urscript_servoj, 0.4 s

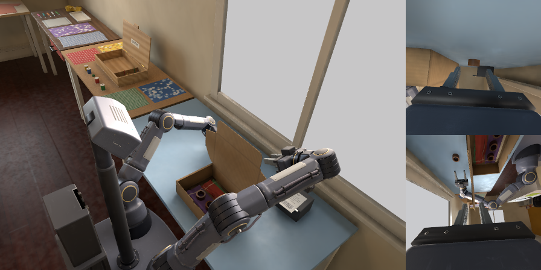R joints -5 22 -15 50 43 108 96, 485 -183 366, 1 82 -58, -100 1 0, 26. L joints 9 52 -5 63 44 82 62, 590 130 48, -5 -88 -47, 100 -5 0, 60. Torso joints 345. Base. Camera -166 -624 1070, 48 61 -63, 80 -59 3
servoj([-0.0949, 0.3839, -0.2651, 0.8698, 0.7427, 1.8911, 1.6697]) # right
rq_move(194) # right
servoj([0.1499, 0.9017, -0.0834, 1.1058, 0.7751, 1.4377, 1.0907]) # left
rq_move(116) # left
set_torso([0.345])
set_base([0.000, 0.000, 0.0000])

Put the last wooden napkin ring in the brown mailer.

servoj([0.0795, 0.9192, -0.0610, 1.1576, 0.7967, 1.3308, 1.1042]) # left
set_base([0.000, 0.000, -0.0001])
